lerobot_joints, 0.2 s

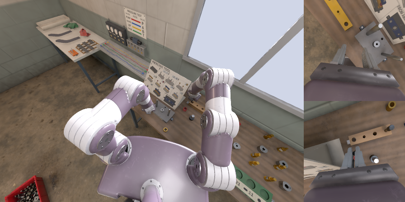R joints -4 58 2 94 -68 17 -76, 575 -211 155, 34 -25 -91, -58 -81 0, 10. L joints -18 2 80 83 -120 14 -31, 414 125 143, 42 9 -90, 21 -98 0, 50. Torso joints 879. Base. Camera 12 15 892, 53 12 -84, 21 -98 0
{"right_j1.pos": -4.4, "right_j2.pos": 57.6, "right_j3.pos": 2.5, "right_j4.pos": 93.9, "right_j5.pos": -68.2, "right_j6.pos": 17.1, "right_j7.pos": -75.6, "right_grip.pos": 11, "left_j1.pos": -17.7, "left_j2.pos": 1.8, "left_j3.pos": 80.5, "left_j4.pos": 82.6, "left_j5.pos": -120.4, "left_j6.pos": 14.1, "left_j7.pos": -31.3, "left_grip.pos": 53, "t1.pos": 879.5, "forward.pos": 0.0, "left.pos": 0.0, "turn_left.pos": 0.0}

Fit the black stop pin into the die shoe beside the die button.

{"right_j1.pos": -11.0, "right_j2.pos": 55.4, "right_j3.pos": 4.2, "right_j4.pos": 95.5, "right_j5.pos": -68.1, "right_j6.pos": 18.2, "right_j7.pos": -70.7, "right_grip.pos": 0, "left_j1.pos": -14.3, "left_j2.pos": -5.2, "left_j3.pos": 77.8, "left_j4.pos": 93.4, "left_j5.pos": -116.4, "left_j6.pos": 15.5, "left_j7.pos": -31.7, "left_grip.pos": 53, "t1.pos": 879.4, "forward.pos": 0.0, "left.pos": -0.1, "turn_left.pos": 0.0}
